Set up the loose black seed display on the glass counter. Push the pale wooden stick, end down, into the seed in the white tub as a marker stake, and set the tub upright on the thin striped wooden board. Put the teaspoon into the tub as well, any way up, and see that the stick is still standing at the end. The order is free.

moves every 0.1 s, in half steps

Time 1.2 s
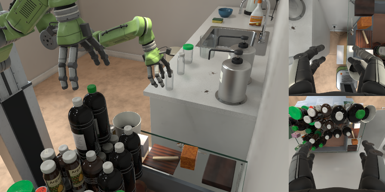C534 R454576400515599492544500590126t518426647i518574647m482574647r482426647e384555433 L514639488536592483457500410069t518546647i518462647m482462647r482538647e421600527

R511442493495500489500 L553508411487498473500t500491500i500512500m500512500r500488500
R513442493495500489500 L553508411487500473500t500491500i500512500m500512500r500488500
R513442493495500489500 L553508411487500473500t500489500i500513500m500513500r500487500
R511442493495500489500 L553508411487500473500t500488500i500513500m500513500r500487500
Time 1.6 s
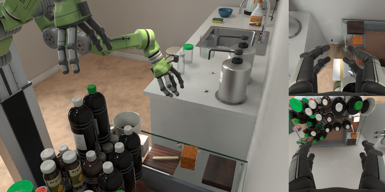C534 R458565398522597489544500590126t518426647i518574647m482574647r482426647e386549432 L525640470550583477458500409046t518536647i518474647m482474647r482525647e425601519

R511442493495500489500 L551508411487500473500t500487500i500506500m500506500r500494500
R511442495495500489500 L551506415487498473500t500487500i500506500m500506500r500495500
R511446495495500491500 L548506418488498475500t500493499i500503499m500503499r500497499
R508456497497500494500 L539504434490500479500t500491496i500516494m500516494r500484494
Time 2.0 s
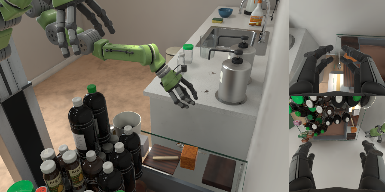C534 R461553396528595486544500590126t518426647i518574647m482574647r482426647e388542431 L538642451565570471459500409022t518521647i518483647m482483647r482517647e431597510

R504470498499500494500 L525502454492500483500t500497500i500501500m500501500r500499500
R500484502498500496500 L510500479t500495499i500507498m500507498r500493498
R496492504 L501498494t500486495i500517492m500517492r500482492
Lt500501501i500497501m500497501r500503501
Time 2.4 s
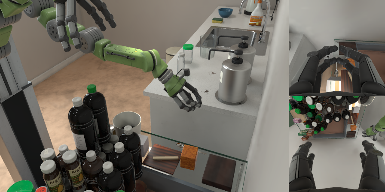C534 R462549396531594485544500590126t518426647i518574647m482574647r482426647e389540430 L542643444570565469459500409001t518512644i518494643m482494643r482506643e433594506

Lt500504502i500490503m500490503r500510503
Li500488504
L496498504
Lt500500501i500497501m500498501r500502501
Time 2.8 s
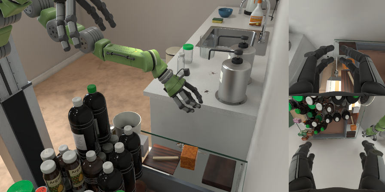C534 R462549396531594485544500590126t518426647i518574647m482574647r482426647e389540430 L542643444570565469459500409015t518516646i518485646m482484646r482516646e433594506

R494500503
hold
hold
hold
hold
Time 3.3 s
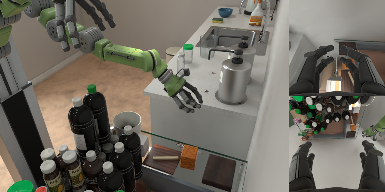C534 R462549396531594485544500590126t518426647i518574647m482574647r482426647e388540430 L542643444570564469459500409015t518516647i518484646m482484647r482516647e433594506

hold
R496506502e504506498 L496504504e504508498
R496516502 L496514504e504516498
R496526502e504528496 L496526504e504526498
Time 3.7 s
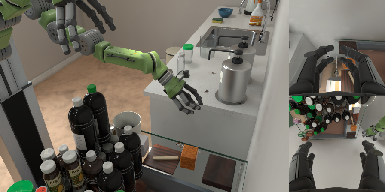C534 R462552396531594485544500590126t518426647i518574647m482574647r482426647e388542430 L542645444570565469459500409015t518516647i518484646m482484647r482516647e433596506

R498536502e504538496 L496534502e504532498
R498546502e504548498 L496546502e504540498
R496552504e504556498 L496552502e504542498
R496556504e504560498 L496554504e504540498
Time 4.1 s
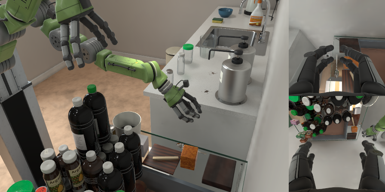C534 R462563396531594485544500590126t518426647i518574647m482574647r482426647e388552430 L542657444570565469459500409015t518516647i518484646m482484647r482516647e433606506

R496548504e506552497 L496546504e504538498
R496546502e506548497 L496542504e504538498
R496542502e504546496 L496540502e504538498
R496542502e504544496 L496540502e504538498
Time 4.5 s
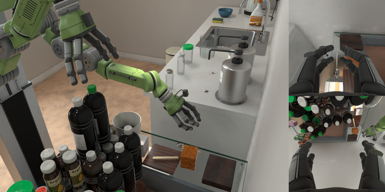C534 R462573396531594485544500590126t518426647i518574647m482574647r482426647e388563430 L542667444570564468459500409015t518516647i518484646m482484647r482516647e433616506

R496544504e504546498 L496542502e504538498
R496544504e504548498 L496544504e504540498
R498544502e506546497 L496542504e504540498
R498540502e504544496 L496540504e504538498
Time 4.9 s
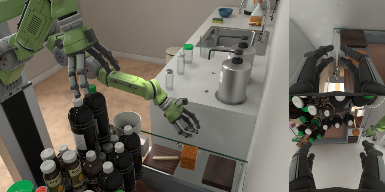C534 R462583396531594485544500590126t518426647i518574647m482574647r482426647e388573430 L542677444570565469459500409015t518516647i518484646m482484647r482516647e433626506

R496540502e504544496 L496540504e504536498
R496540502e504542498 L496538504e504536498
R496540502e504542498 L496538504e504534498
R496538504e504542498 L496536502e504532498
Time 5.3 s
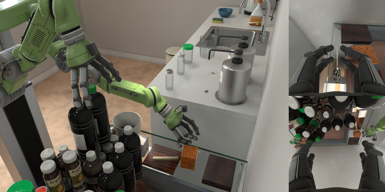C534 R462592396531594485544500590126t518426647i518574647m482574647r482426647e388582430 L542686444570565469459500409015t518516647i518484646m482484647r482516647e433635506

R496536504e504540498 L496534502e504534498
R498528502e504532496 L496528502e502534498
R498518502e506520497 L496518504e504526498
hold
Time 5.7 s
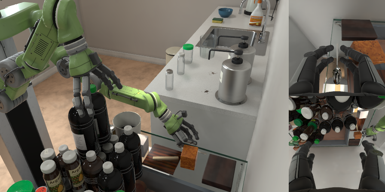C534 R462598396531594485544500590126t518426647i518574647m482574647r482426647e388588430 L542692444570565469459500409015t518516647i518484646m482484647r482516647e433643506

hold
hold
hold
hold
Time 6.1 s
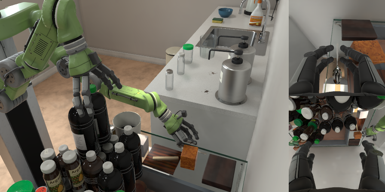C534 R462598396531594485544500590126t518426647i518574647m482574647r482426647e388588430 L542691444570565469459500409015t518516647i518484646m482484647r482516647e433643506

L496500502498504498500
R496500502 L496502504498510498500
L491508505496518496500
L492508503492524495500
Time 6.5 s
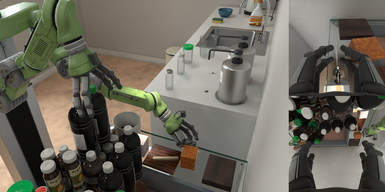C534 R462598396531594485544500590126t518426647i518574647m482574647r482426647e388588430 L541693444567562460450499413015t518516647i518484646m482484647r482516647e432646509

L491512505492528495500
L492508503493526493500
L493508505494520495500
L494504503494514497500
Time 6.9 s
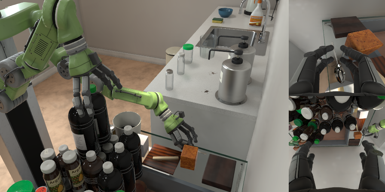C534 R462598396531594485544500590126t518426647i518574647m482574647r482426647e388588430 L540695444562558447436497423015t518516647i518484646m482484647r482516647e433651514

L496498502496506498500
hold
hold
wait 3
L494496503
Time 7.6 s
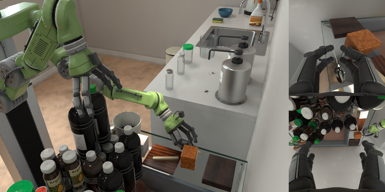C534 R462598396531594485544500590126t518426647i518574647m482574647r482426647e388588430 L540695444561557445435497424015t518516647i518484646m482484647r482516647e433652515

hold
hold
hold
L496500502
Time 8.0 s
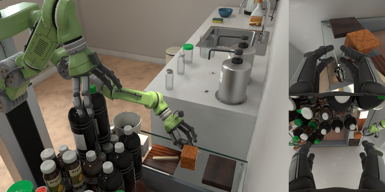C534 R462598396531594485544500590126t518426647i518574647m482574647r482426647e388588430 L540695445561557445435497424015t518516647i518484646m482484647r482516647e432652515

L496504500
L498506500
L498508500502500500500
L496508502
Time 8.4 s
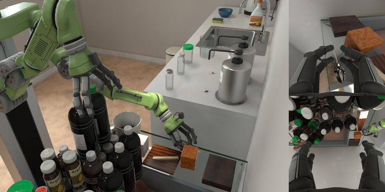C534 R462598396531594485544500590126t518426647i518574647m482574647r482426647e388588430 L540697444561557446435497424015t518516647i518484646m482484647r482516647e433652514

L496508502
L498508502
L498506502
L496510502
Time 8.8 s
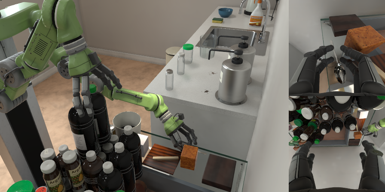C534 R462598396531594485544500590126t518426647i518574647m482574647r482426647e388588430 L540698444562557446435498424015t518516647i518484646m482485646r482516647e433651514

L498498502
L496498502
hold
hold
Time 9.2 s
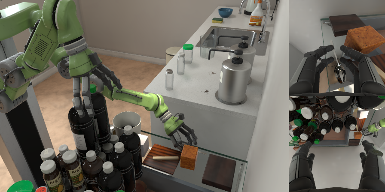C534 R462598396531594485544500590126t518426647i518574647m482574647r482426647e388588430 L540698444561557446435498424015t518516647i518484646m482485646r482516647e433651514

hold
Lm500499500
hold
L496498502
Lt500498500i500501500m500501500r500498500
Lt500494500i500504500m500504500r500495500
Lr500495500
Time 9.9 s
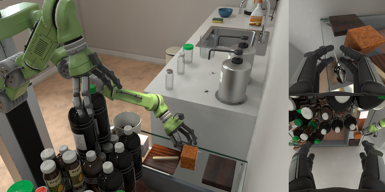C534 R462598396531594485544500590126t518426647i518574647m482574647r482426647e388588430 L540698444561558446435498424014t518514647i518484646m482484646r482515647e433651514

Lt500494500i500505500m500505500r500494500
Lt500494500i500505500m500505500r500494500
Lt500495500i500505500m500505500r500494500
Li500505500m500505500r500494500
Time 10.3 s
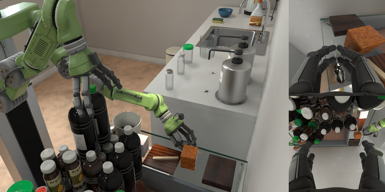C534 R462598396531594485544500590126t518426647i518574647m482574647r482426647e388588430 L540698444561558446435498424000t518506647i518491647m482489647r482509647e433651514

Li500505500m500499500r500499499
Lt500496498i500504498m500504498r500495497
L496494502t500494498i500506497m500506498r500493497
L496490502t500495498m500506498r500494498
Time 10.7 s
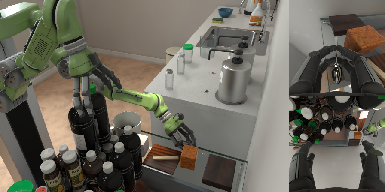C534 R462598396531594485544500590126t518426647i518574647m482574647r482426647e388588430 L540698444561558446435498424000t518505647i518492647m482492646r482505646e433652514

L496480502
L496470504
L493458505
L489450509i500505498m500501499r500499499
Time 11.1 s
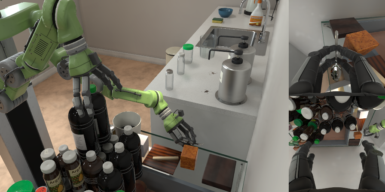C534 R462598396531594485544500590126t518426647i518574647m482574647r482426647e388588430 L539692445561558446435498424000t518504647i518492647m482496645r482501645e432652515

L489454507t500494497i500509496m500503498r500496498
L493470505t500496497i500506497m500501499r500499499
L496484504t500496498
L498492502m500502500r500498500
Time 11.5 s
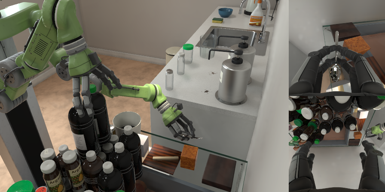C534 R462598396531594485544500590126t518426647i518574647m482574647r482426647e388588430 L538685446561558446435498424000t518504646i518492646m482496644r482501644e431652516

Lt500495498i500506498
hold
hold
L494492503500500502500
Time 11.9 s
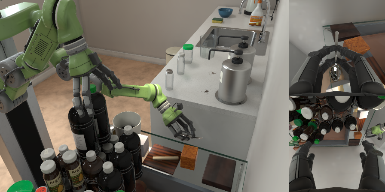C534 R462598396531594485544500590126t518426647i518574647m482574647r482426647e388588430 L538685446561558446435498424000t518504647i518492647m482496645r482500645e431652516

L487486505502500504500
L479476508505498507500
L471466509509498509500
L462454514513496511500i500508496m500503498r500497498
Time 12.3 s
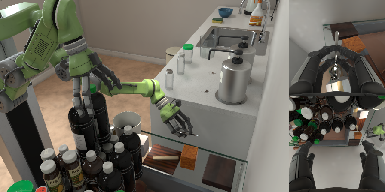C534 R462598396531594485544500590126t518426647i518574647m482574647r482426647e388588430 L535681447559561448436497424000t518504647i518492647m482496645r482500645e429651516

L456448518515494514500t500494497i500509496m500505498r500496498
L450450519515496516500t500493497i500511496m500506497r500495497
L444454520514496518500t500492496i500512495m500507496r500493496
L439460522516496518500t500491496i500513494m500509496r500492496
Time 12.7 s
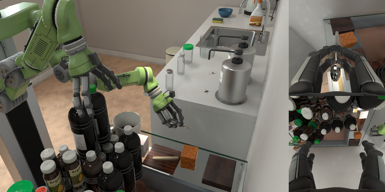C534 R462598396531594485544500590126t518426647i518574647m482574647r482426647e388588430 L524670451553573458439499421000t518504646i518493646m482494646r482502645e426647515

L435470524516498520500t500490496i500513494m500512495r500490495
L431480525516498520500m500514494
L429486527514498520500
L429492527514500520500t500491495m500512494r500490495
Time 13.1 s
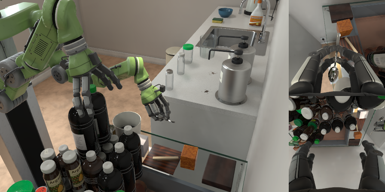C534 R462598396531594485544500590126t518426647i518574647m482574647r482426647e388588430 L509666457544584467441499420000t518504647i518493646m482493646r482502645e421644515

L429494527514500520500m500512494r500490495
L427494527514498522500r500489495
L427496527514498522500r500488494e484486500
L427496527514500520500
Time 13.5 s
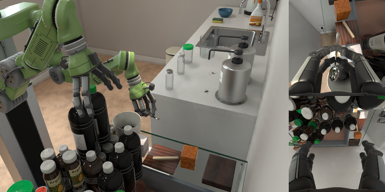C534 R462598396531594485544500590126t518426647i518574647m482574647r482426647e388588430 L493665463532592476441499419000t518504646i518493646m482492647r482503646e416642516

L429496527514500520500
L427496527516500522500
L429494527516500522500m500514493
L435496524512498519500
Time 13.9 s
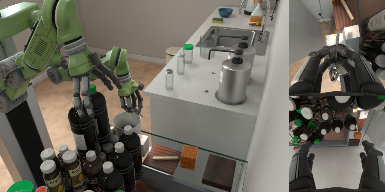C534 R462598396531594485544500590126t518426647i518574647m482574647r482426647e388588430 L478664469519597486442500419000t518504646i518493646m482492647r482503646e410637518

L444498520510498517500
L458498516509500513500
L473498509505500509500
L485500505504500504500t500492497i500512495m500512495r500490496
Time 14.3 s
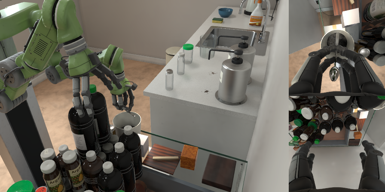C534 R462598396531594485544500590126t518426647i518574647m482574647r482426647e388588430 L469664472511599492442499418000t518504646i518493646m482492647r482503646e405633520

Lt500495498i500508497m500508497r500494498
Lt500496498i500506497m500506497r500495498
hold
hold
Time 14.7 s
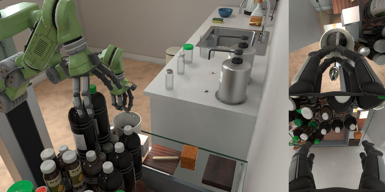C534 R462598396531594485544500590126t518426647i518574647m482574647r482426647e388588430 L468664472510599493442500418000t518504647i518492646m482491647r482504646e405632520

L498502502502500502500
L498506502503500506500
L500512502507500511500
L500518500511500513500e526490483
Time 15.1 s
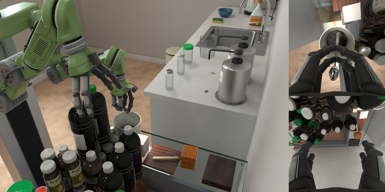C534 R462598396531594485544500590126t518426647i518574647m482574647r482426647e388588430 L468665472505600496442500418000t518504647i518492646m482491647r482503646e407630519

L500526498512500517500e533494475
L502530498514500520500
L502532500512500519500
L500536500511500515500
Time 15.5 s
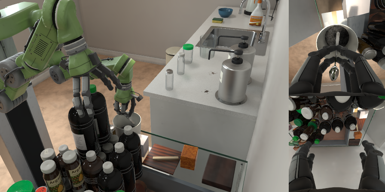C534 R462598396531594485544500590126t518426647i518574647m482574647r482426647e388589430 L468672472491599506442499418000t518504647i518492646m482491647r482503646e414627514

L500536500509500511500
L500534500505500507500
L500532500504500504500
L500532500504500504500i500508497m500504498
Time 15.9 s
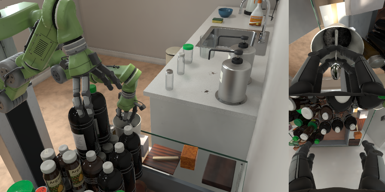C534 R462598396531594485544500590126t518426647i518574647m482574647r482426647e388588430 L469679472484598511442500418000t518504647i518492646m482496645r482500645e417629511

L500530500504500504500t500494498m500504499r500497499
L500528500502500504500r500496498e515518489
L500522500502500504500t500494497i500509496m500505498e513516491
L500512500t500494497i500510496m500505498r500495497
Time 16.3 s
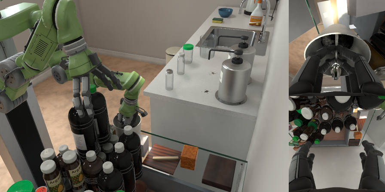C534 R462598396531594485544500590126t518426647i518574647m482574647r482426647e388589430 L469687471480597514442500418000t518504647i518492647m482496645r482501645e420632510

L498504502t500498498i500506497m500501499r500500499
L496502502500500500500t500509500i500495499m500490501r500512501
Lt500518500i500486500m500482501r500521502
L498498502t500518500i500484501m500481502r500521502
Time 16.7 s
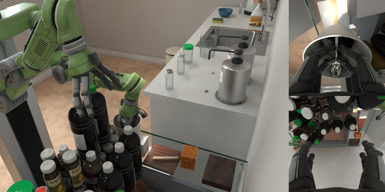C534 R462598396531594485544500590126t518426647i518574647m482574647r482426647e388588430 L469687471480597514442500418009t518513647i518488646m482488646r482510646e420632509

hold
hold
Li500496500
Lt500502500i500496500
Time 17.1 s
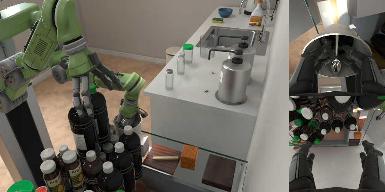C534 R462598396531594485544500590126t518426647i518574647m482574647r482426647e388588430 L469687471480597514442500418030t518523646i518478647m482476647r482523647e420632509

hold
hold
Li500497500
Lt500501501
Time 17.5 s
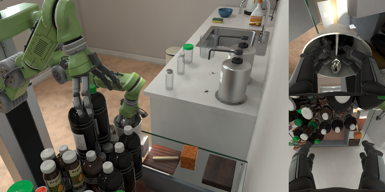C534 R462598396531594485544500590126t518426647i518574647m482574647r482426647e388588430 L469687471480597514442500418032t518524646i518476647m482476647r482524647e420632509

hold
hold
hold
Li500499500
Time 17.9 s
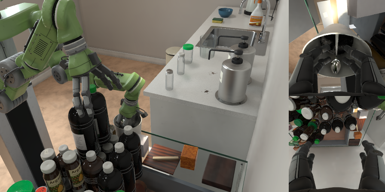C534 R462598396531594485544500590126t518426647i518574647m482574647r482426647e388588430 L469687471480597514442500418034t518525647i518475647m482476647r482524647e420632509

hold
Li500500499
Li500501500
Lt500500499
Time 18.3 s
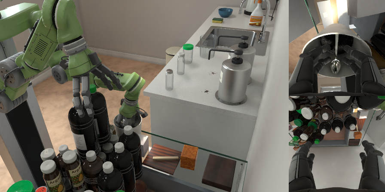C534 R462598396531594485544500590126t518426647i518574647m482574647r482426647e388588430 L469687471480597513442499418033t518524647i518475646m482476647r482524647e420632510

hold
hold
hold
hold
